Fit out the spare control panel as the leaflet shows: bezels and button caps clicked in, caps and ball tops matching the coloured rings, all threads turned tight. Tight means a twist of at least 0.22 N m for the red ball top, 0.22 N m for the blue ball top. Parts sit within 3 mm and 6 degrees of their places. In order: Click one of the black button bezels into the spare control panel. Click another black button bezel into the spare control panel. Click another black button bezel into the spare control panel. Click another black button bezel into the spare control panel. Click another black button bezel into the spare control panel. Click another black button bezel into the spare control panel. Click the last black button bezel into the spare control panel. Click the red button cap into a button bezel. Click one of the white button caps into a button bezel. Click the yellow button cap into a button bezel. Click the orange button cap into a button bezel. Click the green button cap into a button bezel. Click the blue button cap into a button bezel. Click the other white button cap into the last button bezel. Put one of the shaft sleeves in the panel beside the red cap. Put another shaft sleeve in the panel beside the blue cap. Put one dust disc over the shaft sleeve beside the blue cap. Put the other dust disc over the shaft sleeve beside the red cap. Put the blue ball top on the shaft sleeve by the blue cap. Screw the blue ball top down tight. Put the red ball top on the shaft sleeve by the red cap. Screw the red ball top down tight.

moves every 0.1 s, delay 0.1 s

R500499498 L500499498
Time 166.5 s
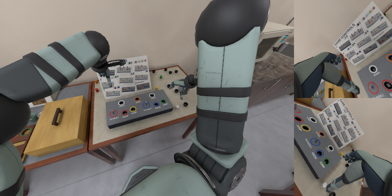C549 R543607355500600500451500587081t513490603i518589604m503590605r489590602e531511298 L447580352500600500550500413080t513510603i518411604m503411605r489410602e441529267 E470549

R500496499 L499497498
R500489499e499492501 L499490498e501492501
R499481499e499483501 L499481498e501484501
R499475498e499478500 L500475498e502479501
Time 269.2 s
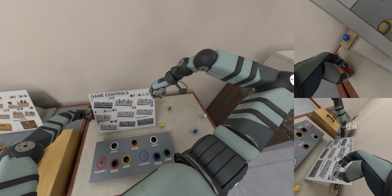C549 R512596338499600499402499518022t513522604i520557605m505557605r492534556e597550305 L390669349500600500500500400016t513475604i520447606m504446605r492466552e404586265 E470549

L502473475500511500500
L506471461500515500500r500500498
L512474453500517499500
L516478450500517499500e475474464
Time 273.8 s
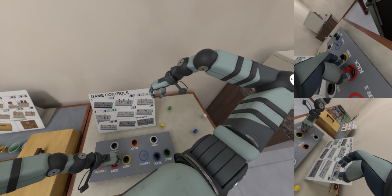C549 R512596338499600499402499518022t513522604i520557605m505557605r492534556e597549305 L454658271500600500406500466016t513476604i520447605m504447605r492464546e384563241 E470549

Lt500484495
L500500499t500492498i499504498m500504498
Lt501500500i500499500m500500501
L500501499t500501500m500499500
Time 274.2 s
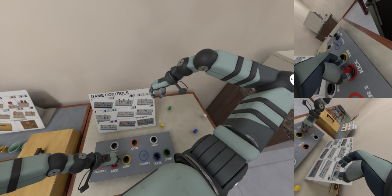C549 R512596338499600499402499518022t513522604i520557605m505557605r492534556e597549305 L454658271500600500406500466017t512477604i519447605m504447605r492464546e384563241 E470549

L499500499i500499500m500499500
L499498499t500500499i500499500m500499500
L499495499t500501500i500498500m500498500
L500492499t500505500i500494500m500494500r500500501
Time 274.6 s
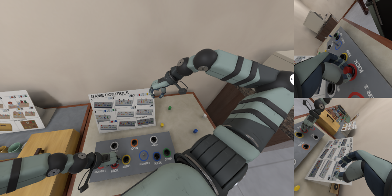C549 R512596338499600499402499518022t513522604i520557605m505557605r492534556e597549305 L454658271500600500406500466021t513478604i520445605m504445605r492464546e384562240 E470549

L499490498t500506500i500493500m500492499r500501504
L490493495m501494500r500502506
L483498492t500502500r500502506
L486505493r500501505
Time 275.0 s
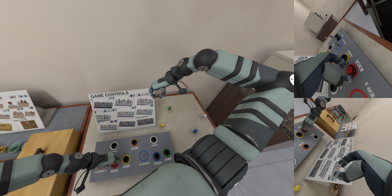C549 R512596338499600499402499518022t513522604i520557605m505557605r492534556e597550305 L450655269500600500406500466033t513484604i520438605m505438605r492466552e382560235 E470549

L494509497
L498510499
L498509499
Lr500500501
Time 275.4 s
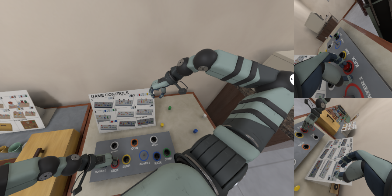C549 R512596338499600500402499518022t513522604i520557605m505557605r492534556e597550305 L449657269501600500406501466032t513484604i520439605m505439605r492466555e382561235 E470549

L497508498
Li501498501
Lm500497501
hold
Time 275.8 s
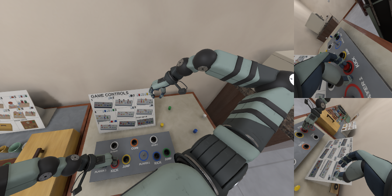C549 R512596338499600499402499518022t513522604i520557605m505557605r492534556e597549306 L449657269502600501406502466032t513484604i520439604m506439604r492466556e381562235 E470549

Li501497502m500497502
R501499499500501500500t500498500i500502500m500502500
R509496500500503500500t500494500i500505500m500505500 L497504498i501496502m499496502
R520494502500506500500i500506500m500506500 L497499498
R534498505500510500500i500504500m500504500 L497489499499497502500
R543506506500512500500 L498480499500494502500i500498500
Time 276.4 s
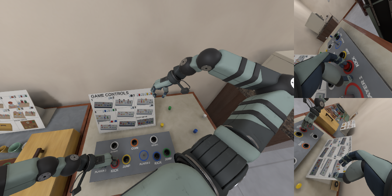C549 R518595339499600499403499525032t512517605i520562605m505562605r492534556e602558304 L448656269501600500406501466035t513484604i521436607m505436606r492466556e382559233 E470549

R535508503500509500500 L499481498500495501500i499501499m500501499
R521506500500505499500 L498489498500497500500i499502499m501502499
R511504500500503499500 L496493499500498500500
R507503500500503499500 L496494499500498500500
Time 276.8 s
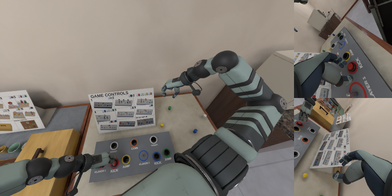C549 R530598340499600499406499535034t512516604i520562605m505563605r492534556e603571303 L447650269500600500409500459034t513484604i520437606m505437606r492466556e381555229 E470549

R508503500500503499500e503507497 L497494499500498500500
R510504500500503500500e504503494 L498494499500498500500e501498497
R511504500500503500500e505502492 L498494499500498500500e498499493
R511503500501503500500e506502492 L497494499500498500500
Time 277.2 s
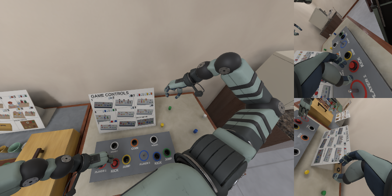C549 R534600341499600499408500539034t512516604i520562605m505563605r492534556e606574300 L446648269500600500410500457034t513484604i520437606m506437605r492466556e381554226 E470549

R509503500500503500500e505503493 L497494498500497500500
R512504501500504500500e506504491 L495492499500497500500
R526513503500508499500e511508481 L490485499500494500500
R540518505500511500500e514512472 L486476499500491500500
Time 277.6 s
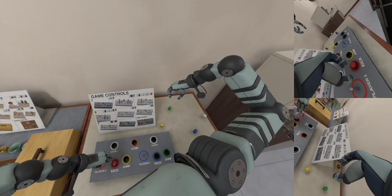C549 R540602342499600499411500545034t512516604i520562605m505563605r492534556e609576295 L444644269500600500412500453034t513484604i520437606m506437605r492466556e380552221 E470549

R547522504500513500500e515511464 L484472498500489500500
R548523504501514500500e514506464 L482473498500489500500
R547525505500514499500e511499462 L480475498500489500500
R545526506500514499500e509494466 L479475499500490500500
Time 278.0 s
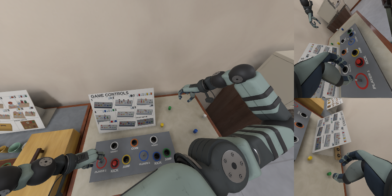C549 R559612345499600499421500561034t512516604i520562605m505563605r492534556e614578279 L437633269501600500420500440034t513484604i520437606m506437605r492466556e380549206 E470549

R544527506500514499500e506495470 L480475500500490500500
R544527506501514500500 L480475500500489501500
R543528506501514500500 L480475499500489501500
R543530505500514500500 L480475498500489500500
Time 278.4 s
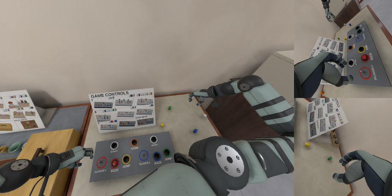C549 R579624347500600499435500576034t512516604i520562605m505563605r492534556e616578268 L429623269500600500431500428034t513484604i520437606m506437605r492466556e382550193 E470549

R542531504500514499500 L480475499500490500500e501513480
R541532505500514499500 L479475499500490500500e500517485
R539533505500514500500 L479475499499489500500e499515489
R537534504500514500500 L480475499499489500500e499512492
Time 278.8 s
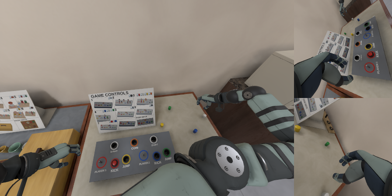C549 R597637350500600499452501588034t512516604i520562605m505563605r492534556e616581265 L420612269501600500442501418034t513484604i520437606m506437605r492466556e382556186 E470549

R536537504501514500500 L480475499500489500500e500509494
R532539504501514500500 L481475499500490501500e500504497
R527541503500513500500 L482476499500490501500e500501499
R520540502500512500500 L483478499500491500500
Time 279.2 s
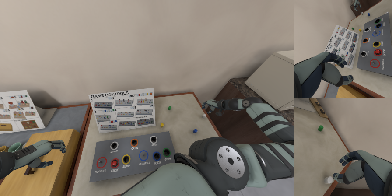C549 R611654351500600499471501596034t512516604i520562605m505563605r492534556e615585266 L412602269500600500456500410034t513484604i520437606m506437605r492466556e381559184 E470549

R512533501501510499500 L486484499500493500500
R505524500501507499500 L490491499500495500500
R501512499 L495497498500497500500
R500503499500501500500
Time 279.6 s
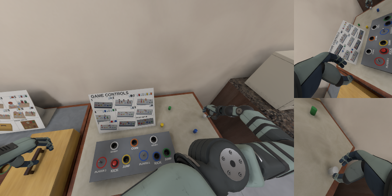C549 R616667352500600499483501599034t512516604i520562605m505563605r492534556e615589267 L407596269500600500465500406034t513484604i520437606m506437605r492466556e382559184 E470549

hold
L500499499
R500500500t500503500i500498500m500498500
R501504500t500506500i500495500m500495500
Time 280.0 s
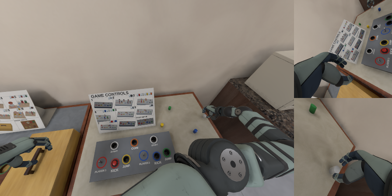C549 R616667352500600499484501599033t513517604i520562605m505562605r492534556e615589267 L407596269500600500465500406034t513484604i520437606m506437605r492466556e382558184 E470549

R501508501501500500500m500495500
R501508500t500505500i500495500m500495500
R500506500t500504500i500495500m500495500
R500503499t500504500i500495500m500495500
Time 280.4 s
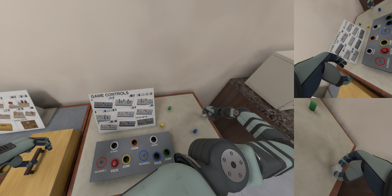C549 R617671352500600499484501599021t513523605i520556605m505556605r492534556e614590268 L407596269500600500465500406034t513484604i520437606m506437605r492466556e382558184 E470549

Rt500499500i500495500m500495500
Rt500503499i500499499m500499499
Rt501511497i499496499m500496498r500500498 L500500499
Rt502519494i499494498m500494497
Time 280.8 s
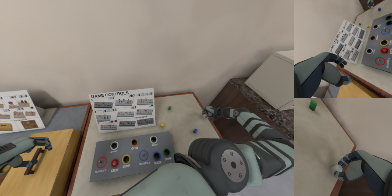C549 R617671353500600499484501599019t513522605i520554605m505554605r492534556e614590269 L407596269500600500465500406034t513484604i520437606m506437605r492466556e382558184 E470549

Rt502519494i499492498m500492497r500500497
Ri499491497
Rm499491496r500500498
R499498499r500500498
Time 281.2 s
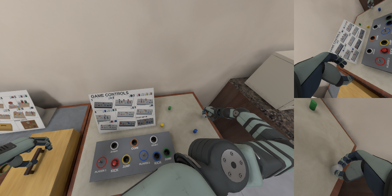C549 R617671352500600499484501599016t513525604i520553605m505554605r492534552e614590268 L407596269500600500465500406034t513484604i520437606m506437605r492466556e382558184 E470549

R494490498500497500500r500500498
R486481497500494500500e502495495
R471477494500490500500m500492497r500500498e502495492
R457478491500487500500e502494492
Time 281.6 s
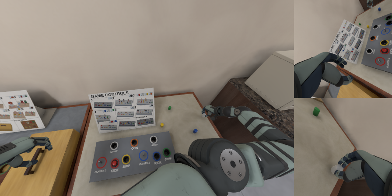C549 R610665352500600499476501597016t513525604i520553605m505554605r492534550e615588266 L407596269500600500465500406034t513484604i520437606m506437605r492466556e382558184 E470549

R449481489500485500500e501495493
R447485488500485500500r500501498
R448487488500485500500
R447489487500485500500
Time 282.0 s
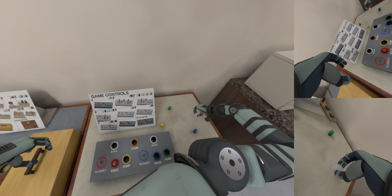C549 R589659347501600499455501589016t513525604i520553605m505554605r492535548e615587264 L407596269500600500465500406034t513484604i520437606m506437605r492466556e382559184 E470549

R448489487500485500500
R448490486500485500500t501517494r500501499
R448491485500485501500e499500513
R447492484500485501500e498501517
